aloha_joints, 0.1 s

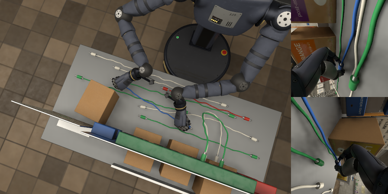R joints 34 51 -51 107 0 -99 34, 511 -421 60, -15 -72 -67, 98 -21 0, 3, tips 16 34 124, 16 61 125, 7 45 63, -10 43 56, -22 42 51. L joints 54 -2 -78 64 -5 -95 38, 611 39 12, 13 73 -67, -99 17 0, 8, tips 15 -31 125, 15 -65 125, 6 -43 74, -10 -40 66, -22 -39 60. Torso joints 608. Base. Camera 735 -137 1345, -15 -7 -99, -34 94 -2
[0.934, -0.033, -1.367, 1.121, -0.087, -1.651, 0.657, 0.09, 0.015, -0.031, 0.125, 0.015, -0.065, 0.125, 0.006, -0.043, 0.074, -0.010, -0.040, 0.066, -0.022, -0.039, 0.060, 0.587, 0.893, -0.891, 1.870, -0.002, -1.727, 0.595, 0.04, 0.016, 0.034, 0.124, 0.016, 0.061, 0.125, 0.007, 0.045, 0.063, -0.010, 0.043, 0.056, -0.022, 0.042, 0.051, 0.608, 0.000, 0.000, 0.000]

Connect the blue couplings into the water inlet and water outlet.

[0.934, -0.033, -1.367, 1.119, -0.086, -1.649, 0.658, 0.00, 0.016, -0.038, 0.123, 0.016, -0.057, 0.123, 0.006, -0.043, 0.073, -0.010, -0.040, 0.065, -0.021, -0.039, 0.059, 0.587, 0.892, -0.891, 1.869, -0.001, -1.726, 0.594, 0.00, 0.019, 0.061, 0.112, 0.021, 0.035, 0.113, 0.007, 0.045, 0.063, -0.010, 0.044, 0.056, -0.021, 0.041, 0.052, 0.608, 0.000, 0.000, 0.000]
